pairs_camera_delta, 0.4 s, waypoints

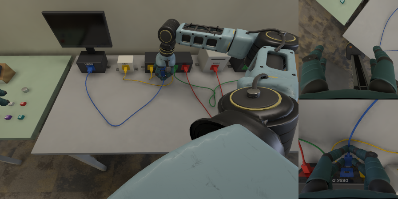R 70 -119 666, -1 57 82, -100 4 -4, 0, tips 18 -3 130, 19 6 130, -19 15 131, -19 -15 130. L -413 28 303, 0 57 82, 77 -53 37, 112, tips 19 66 131, 19 -66 131, -19 -66 131, -19 66 131. Base. Head -40 55. Camera 528, 0 -57 -82

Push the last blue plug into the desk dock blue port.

R: position x=+2 y=-15 z=+10 rotation rx=-0.1 ry=-0.4 rz=+0.3 thumb thumb_x=+0 thumb_y=+35 thumb_z=-30 index index_x=+0 index_y=-47 index_z=-52 middle middle_x=+0 middle_y=-49 middle_z=-47 ring ring_x=+0 ring_y=+48 ring_z=-46 | L: position x=+0 y=+0 z=+0 | base forward=+0 left=+0 turn_left=+0.0
